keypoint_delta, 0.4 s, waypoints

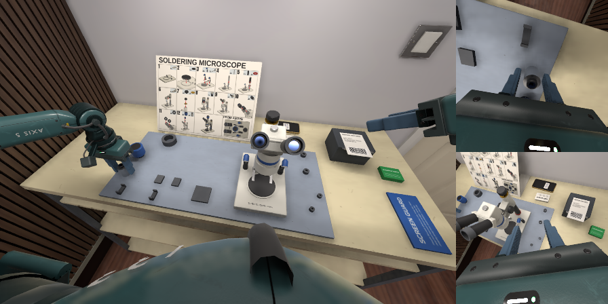R 289 189 259, -25 71 66, 93 0 36, 48. L -352 461 366, 0 100 0, -98 0 18, 44. Base. Head 10 46. Camera 1345, 0 72 70, 100 0 0

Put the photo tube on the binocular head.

L500500499543500493456500509 B500500500 E499500
